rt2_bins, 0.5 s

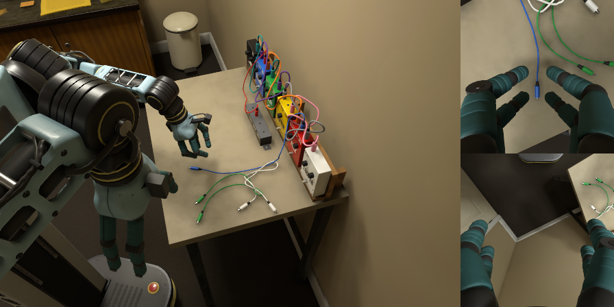R 411 -31 445, 0 0 -100, 0 100 0, 112, tips 19 -66 131, 19 66 131, -19 66 131, -19 -66 131. L 338 373 109, 36 1 -93, 2 -100 0, 20, tips 19 18 131, 19 -18 131, -19 -18 131, -19 18 131. Base. Camera 601 -224 888, -17 60 -78, 97 23 -4

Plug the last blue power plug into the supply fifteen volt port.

0 128 128 128 128 128 128 0 128 128 128 128 128 128 128 128 128 128 128 128 125 127 98 126 175 129 210 128 128 128 128 128 128 128 128 128 128 128 128 128 128 128
